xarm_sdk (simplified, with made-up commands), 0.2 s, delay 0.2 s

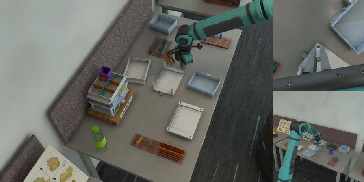R 738 372 691, 0 0 -100, -94 33 0, 10. Camera 94 1246 1860, 48 -39 -78, -70 -71 -8
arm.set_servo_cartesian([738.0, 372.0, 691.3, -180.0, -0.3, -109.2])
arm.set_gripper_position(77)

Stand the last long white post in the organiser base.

arm.set_servo_cartesian([738.4, 372.3, 665.0, -180.0, -0.3, -109.2])
arm.set_gripper_position(1)
